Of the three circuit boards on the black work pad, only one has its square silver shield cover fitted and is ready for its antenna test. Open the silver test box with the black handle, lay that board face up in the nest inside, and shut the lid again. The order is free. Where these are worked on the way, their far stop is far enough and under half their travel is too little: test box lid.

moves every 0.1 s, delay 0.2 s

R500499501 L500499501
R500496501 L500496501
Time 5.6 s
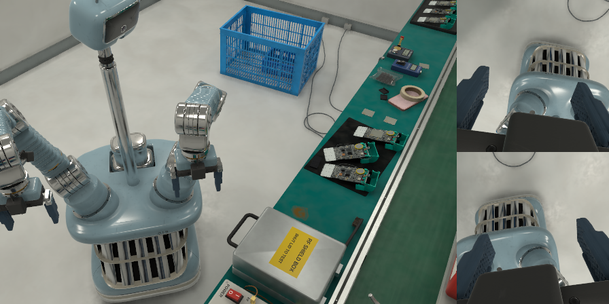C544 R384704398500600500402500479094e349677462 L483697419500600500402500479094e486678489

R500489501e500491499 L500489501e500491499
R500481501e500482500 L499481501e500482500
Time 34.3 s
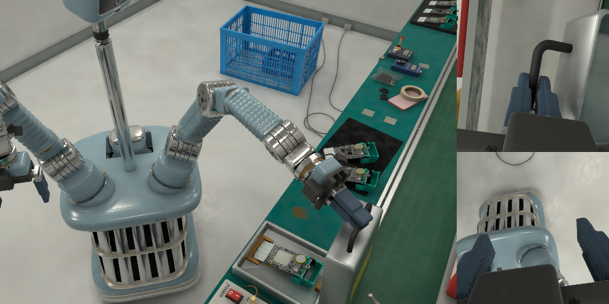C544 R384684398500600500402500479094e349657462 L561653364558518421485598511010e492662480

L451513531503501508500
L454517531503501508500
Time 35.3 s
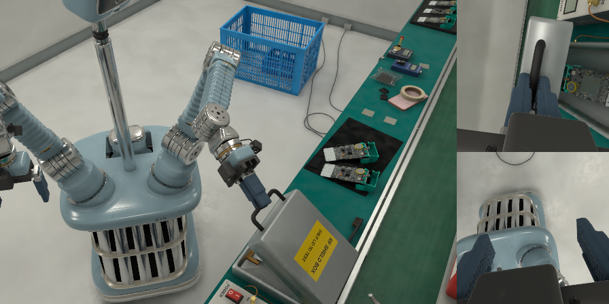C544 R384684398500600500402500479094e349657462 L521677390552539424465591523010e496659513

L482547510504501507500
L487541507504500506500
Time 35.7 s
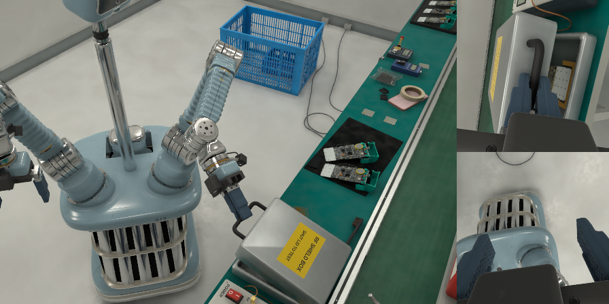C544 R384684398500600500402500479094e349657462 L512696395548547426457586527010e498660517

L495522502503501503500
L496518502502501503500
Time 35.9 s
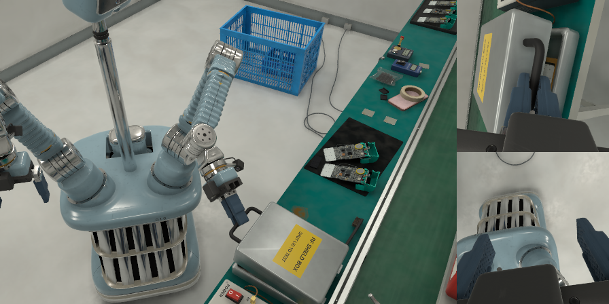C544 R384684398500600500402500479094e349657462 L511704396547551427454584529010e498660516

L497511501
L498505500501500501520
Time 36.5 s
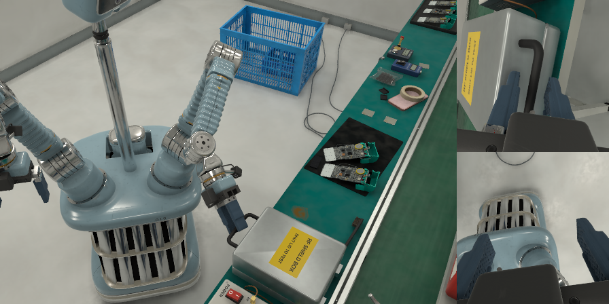C544 R384684398500600500402500479094e349657462 L510709397545553428452582530030e498659516

hold
hold
hold
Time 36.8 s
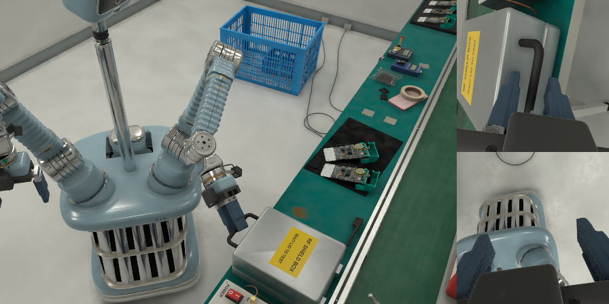C544 R384684398500600500402500479094e349657462 L510709397545553428452582531030e498659516

L501500500
hold
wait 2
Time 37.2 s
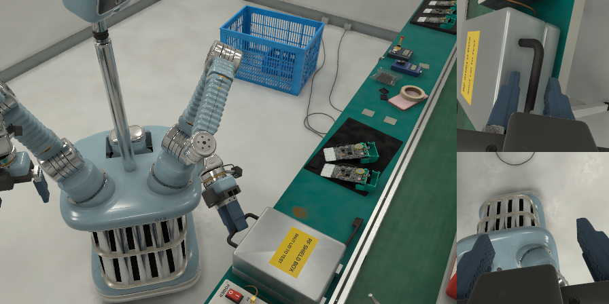C544 R384684398500600500402500479094e349657462 L510709396545553428452582531030e497659515

L493491512e509504509
L486483523500500500540
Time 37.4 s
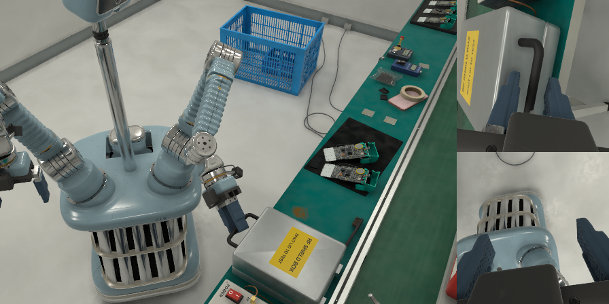C544 R384684398500600500402500479094e349657462 L510709396545553428452582531030e497659515

L482474529500500500540
L481469530501500500540
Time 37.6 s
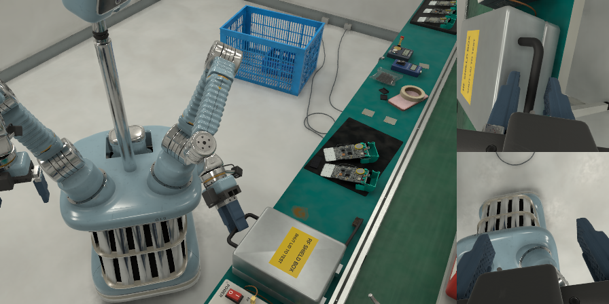C544 R384684398500600500402500479094e349657462 L508707399545553428452582531030e501661519

L482468529501500500540
L484471526500500500534
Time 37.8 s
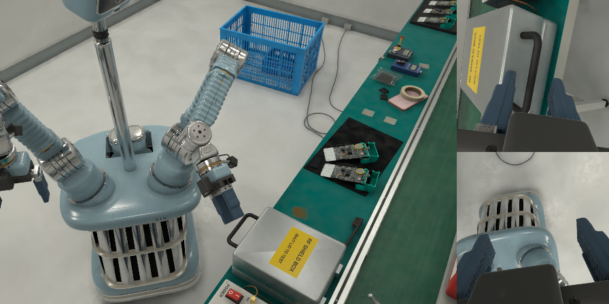C544 R384684398500600500402500479094e349657462 L505702405545553428452582531053e504663524

L488477519
L492483513
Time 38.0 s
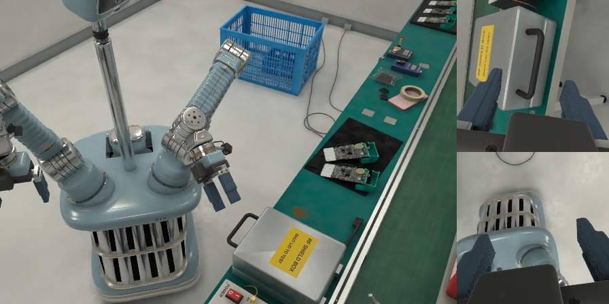C544 R384684398500600500402500479094e349657462 L501696411544553428452582531081e506665528

L496491507
hold
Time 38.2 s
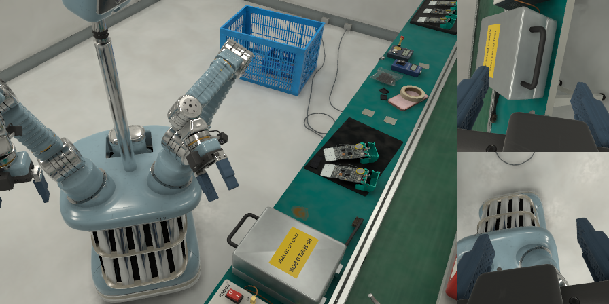C544 R384684398500600500402500479094e349657462 L499692414544553428452582531094e506666529

hold
hold
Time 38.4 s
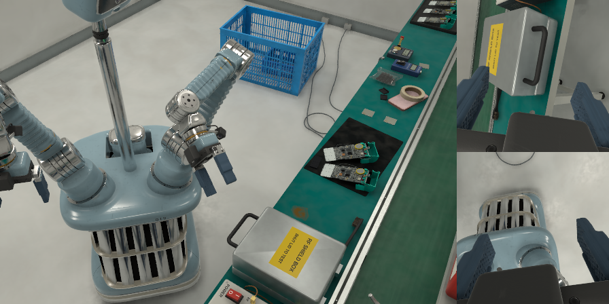C544 R384684398500600500402500479094e349657462 L498690415545553428452582531094e507666530

hold
hold
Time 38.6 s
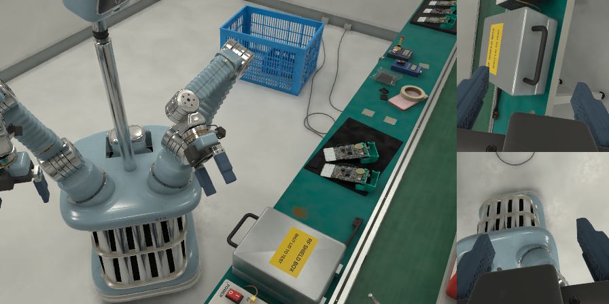C544 R384684398500600500402500479094e349657462 L498690415545553428452582531094e507666529

hold
hold
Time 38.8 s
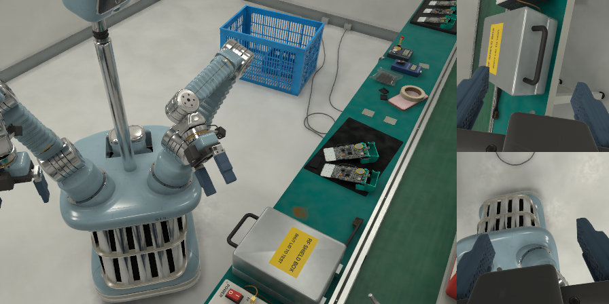C544 R384684398500600500402500479094e349657462 L498691415545553428452582531094e506666529

hold
hold
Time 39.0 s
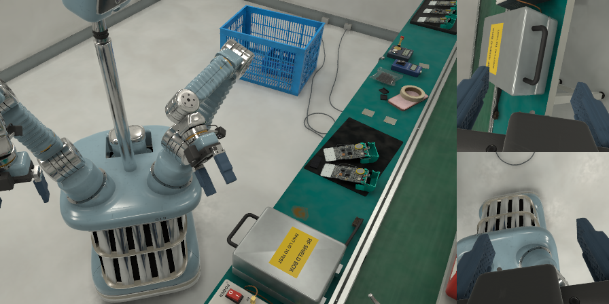C544 R384684398500600500402500479094e349657462 L498691415545553428452582531094e506666529

hold
hold
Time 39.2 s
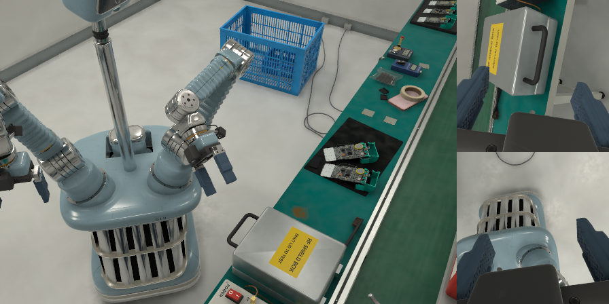C544 R384684398500600500402500479094e349657462 L498691415545553428452582531094e506666529

done
